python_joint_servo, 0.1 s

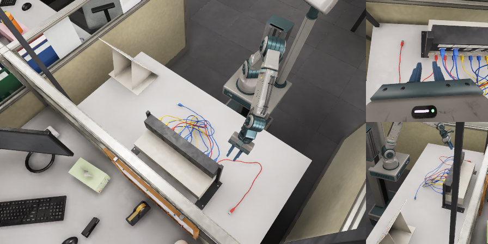R joints -40 21 -16 98 -19 36 34, 615 215 247, 53 -6 -85, 6 -99 11, 28. Torso joints 498. Base. Camera 1088 348 1431, -35 -33 -88, -63 77 -4
arm.servo_j([-0.703, 0.369, -0.283, 1.713, -0.336, 0.624, 0.595])
arm.gripper.move(0.028)
torso.move(0.498)
base.move(0.000, 0.000, 0.000)

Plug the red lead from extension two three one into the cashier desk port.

arm.servo_j([-0.661, 0.499, -0.160, 1.581, -0.455, 0.671, 0.686])
